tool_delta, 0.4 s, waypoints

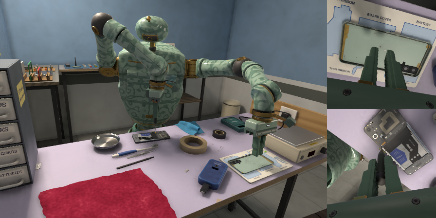R -18 325 821, -1 100 0, -16 -1 -99, 11. L 353 366 609, 4 99 -11, -88 -2 -47, 12. Base. Camera 419, 2 34 94, 100 -5 0

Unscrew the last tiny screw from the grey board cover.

R500501498500500500489 L500500500 B500500500
